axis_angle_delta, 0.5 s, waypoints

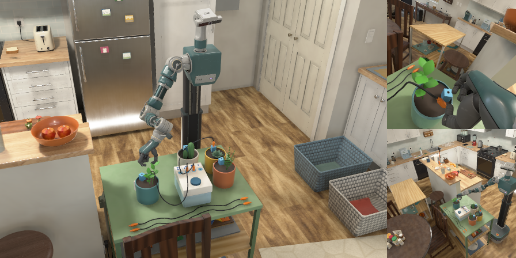R 581 -463 175, 29 -6 -95, 17 -98 11, 13, tips 18 27 106, 18 67 108, 6 44 74, -10 40 66, -21 39 59. Base. Camera 2091 -750 1374, -80 28 -54, 32 95 2

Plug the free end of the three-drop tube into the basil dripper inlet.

position: 2.0 0.1 -3.8; rotation: -0.26 0.43 -0.87 2.2; thumb: 0.0 0.0 0.0; index: 0.0 0.0 0.0; middle: 0.0 0.0 0.0; ring: 0.0 0.0 0.0; little: 0.0 0.0 0.0
base: 0.0 0.0 0.0
